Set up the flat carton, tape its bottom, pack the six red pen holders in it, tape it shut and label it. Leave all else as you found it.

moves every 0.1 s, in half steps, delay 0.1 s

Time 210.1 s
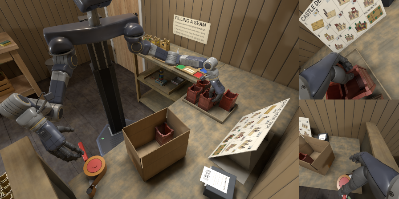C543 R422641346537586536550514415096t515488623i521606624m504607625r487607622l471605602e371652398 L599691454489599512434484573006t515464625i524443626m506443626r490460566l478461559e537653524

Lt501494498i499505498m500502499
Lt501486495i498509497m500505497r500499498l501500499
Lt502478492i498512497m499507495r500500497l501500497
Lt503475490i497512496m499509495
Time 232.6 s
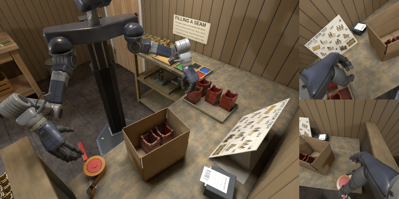C543 R421641346537586536550514415096t515488623i521606624m504607625r487607622l471605602e371652398 L550654441485598509436483575017t515469624i524437626m506438626r490460566l478461559e543642521

L563516593503498498500e472520576
L563516593502496496500
L564516595502496496500
L561516591502498496500
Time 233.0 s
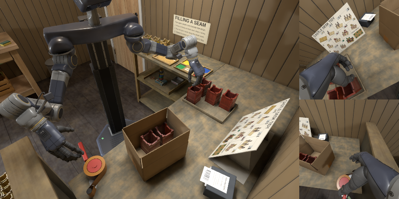C543 R421641346537586536550514415096t515488623i521606624m504607625r487607622l471605602e371651398 L564658461487599511434483574017t515469624i524437626m506438626r490460566l478461559e536647537

L557514585502498496500e472506547
L548512572503498498500e479500537
L535508554e486500522
L520504532e492502513
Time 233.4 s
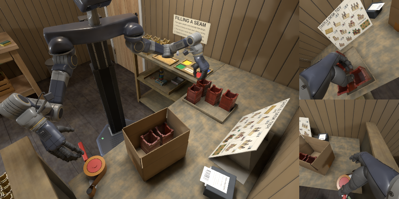C543 R421641346537586536550514415096t515488623i521606624m504607625r487607622l471605602e371651398 L575661477488599512433483573017t515469624i524437626m506438626r490460566l478461559e530648545

L508502514
hold
hold
hold
hold
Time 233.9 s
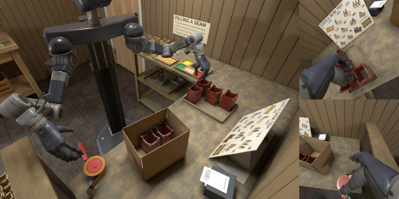C543 R421641346537586536550514415096t515488623i521606624m504607625r487607622l471605602e371651398 L577661479488599512433483573017t515469624i524437626m506438626r490460566l478461559e530649546

hold
L497498500
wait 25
L500514497
L504530492
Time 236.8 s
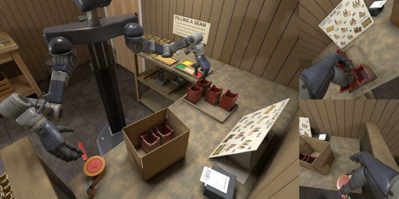C543 R421641346537586536550514415096t515488623i521606624m504607625r487607622l471605602e371652398 L577661478488599512433483573017t515469624i524437626m506438626r490460566l478461559e530649545

L510550486
L513566484
L514572485e483530490
L512568486e484526491
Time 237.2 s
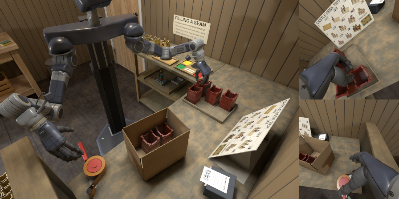C543 R421641346537586536550514415096t515488623i521606624m504607625r487607622l471605602e371651398 L579674475488598512433483573017t515469624i524437626m506438626r490460566l478461559e527655543

L509558491500500497500e485524493
L502548496e485522493
L500538500e485518496
L498530501e489514498
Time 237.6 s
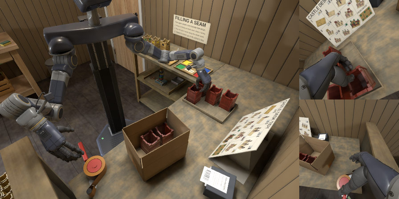C543 R421641346537586536550514415096t515488623i521606624m504607625r487607622l471605602e371651398 L581686473488599513434483573017t515469624i524437626m506438626r490460566l478461559e524660542

L498522501
L498514501
L498506501
hold
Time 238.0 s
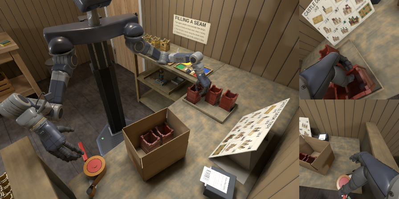C543 R421641346537586536550514415096t515488623i521606624m504607625r487607622l471605602e371651398 L581691473489599513433483573017t515469624i524437626m506438626r490460566l478461559e522662542

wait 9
Lt500498501i500504500m500504500
Lt500496501i500506500m500506500
Lt500496500i500506500
Lt500494500i500506500m500506500
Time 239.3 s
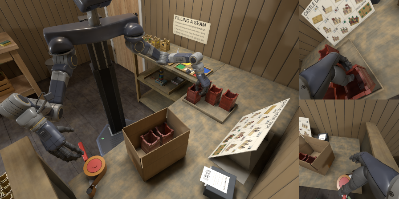C543 R421641346537586536550514415096t515488623i521606624m504607625r487607622l471605602e371652398 L581691473489599512433483573010t515467625i524441626m506441626r490460566l478461559e522662542

Lt500494500i500506500m500506500
Lt500498499i500504499m500502499
Lt501491497i499504498m500504497r500500499
Lt502483493i498507496m499506495r500500497l501500498
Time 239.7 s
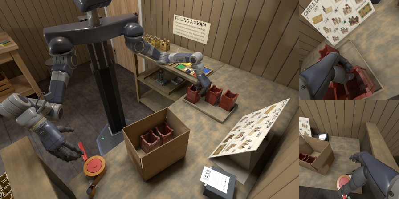C543 R421641346537586536550514415096t515488623i521606624m504607625r487607622l471605602e371652398 L581691473489599512433483573005t515465625i524445626m507445626r490460566l478461559e522662542

Lt503477491i497509496m499509495
Li498510496r500500497l501499497
Lm499510496r500500497
Lt502479492i498511496l500500498
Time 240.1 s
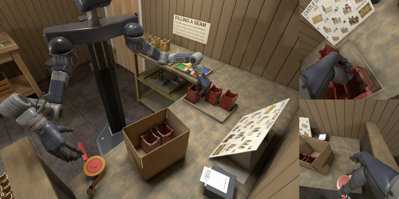C543 R422641346537586536550514415096t515488623i521606624m504607625r487607622l471605602e371651398 L581691473489599512433483573003t515463624i524445625m506445625r490460563l479460556e522662542

Lr500500497l500500498
hold
Lr500499497l500499498
hold
L498496501r500499498l500499498
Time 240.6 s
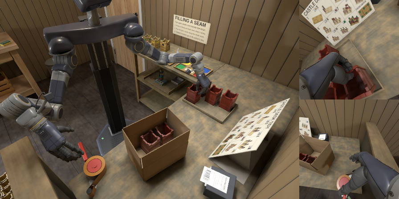C543 R421641346537586536550514415096t515488623i521606624m504607625r487607622l471605602e371651398 L581691473489599512433483573003t515463624i523445625m506446625r490460559l479459554e522662542

L498488501
L498478501
L498460501r499499499l500499499
L497440502
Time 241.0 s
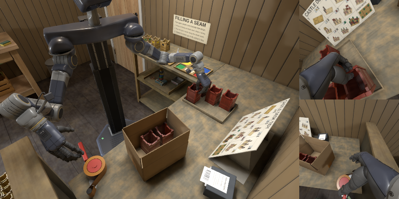C543 R422641346537586536550514415096t515488623i521606624m504607625r487607622l471605602e371652398 L581688473489599512433483573003t515463624i523445625m506446625r490459557l478459552e524660542

L496418501
L497400500r500499499e542446500
L493394493e545438495
L485398486500502500500e542442487
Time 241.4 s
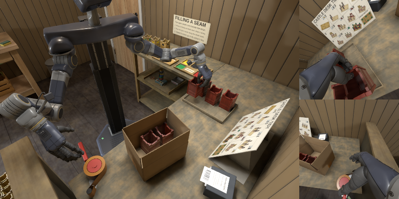C543 R422641346537586536550514415096t515488623i521606624m504607625r487607622l471605602e371651398 L581669473489599512433484573003t515463624i523445625m506446625r490458556l478458551e532650542

L469414466e540450477
L455430446498502501500e538458466
L442444431501504502500e537464452
L433452422501506502500e536466443
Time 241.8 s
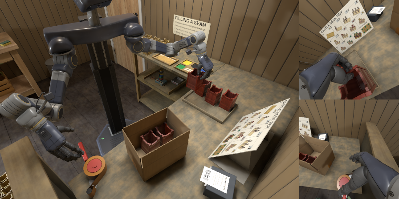C543 R422641346537586536550514415096t515488623i521606624m504607625r487607622l471605602e371651398 L574652464489599512435484574003t515463624i523446625m506446625r490458556l478458551e540640535

L429456416500506500500e534464437
L429458416500504500500e533444443
L429458416500504500500e531434439
L429458416498504501500e525436431
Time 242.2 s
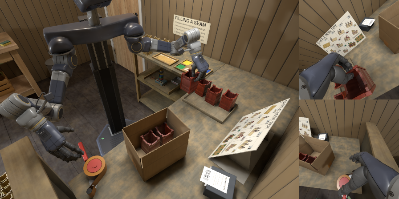C543 R422641346537586536550514415096t515488623i521606624m504607625r487607622l471605602e371651398 L559643445490599513438483576003t515463624i523446625m506446625r490458556l478458551e547629522

L429458416498504501500e519432426
L429458416500506500500e512434419
L429460416500506500500
L429462416498504501500
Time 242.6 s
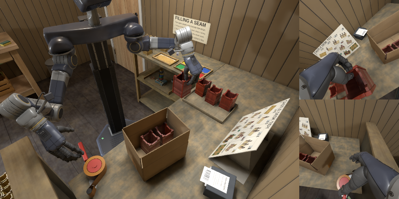C543 R421641346537586536550514415096t515488623i521606624m504607625r487607622l471605602e371651398 L546635428490599513440483578003t515463624i523446625m506446625r490458556l478458551e550618509

L429466416498504501500
L426472415500506500500e477460404
L425484413500506500500
L426490412500504500500
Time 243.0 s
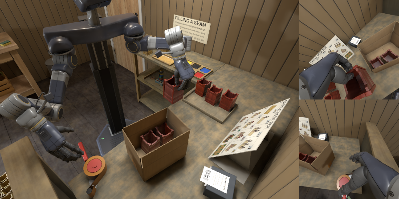C543 R421642346537586536550514415096t515488623i521606624m504607625r487607622l471605602e371652398 L528628406490599514444483581003t515463624i523446625m506446625r490458556l478458551e545608482

L426494412500504500500
L426498412497506500500e447484410
L425498413497506500500e440482415
L428498414e433480422
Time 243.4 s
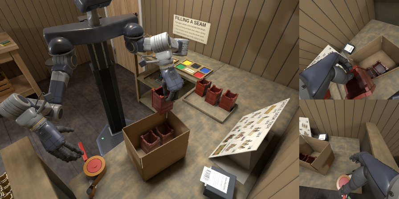C543 R421641346537586536550514415096t515488623i521606624m504607625r487607622l471605602e371651398 L512627386491599514447483583003t515463624i523446625m506446625r490458556l478458551e534604462

L430498417500504500500
L436498425500506500500
L450498442
L468498461497502500500
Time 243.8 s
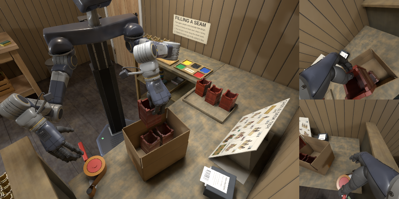C543 R421641346537586536550514415096t515488623i521606624m504607625r487607622l471605602e371652398 L497627367491598515450482585003t515463624i523446625m506446625r490458556l478458551e519601448

L486496483
L497498500
hold
hold
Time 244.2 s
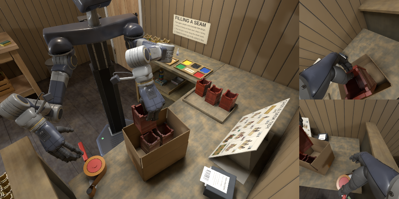C543 R421641346537586536550514415096t515488623i521606624m504607625r487607622l471605602e371652398 L494627363492599514450484585003t515463624i523446625m506446625r490458556l478458551e516600446

hold
hold
L502498503
L503498505
hold
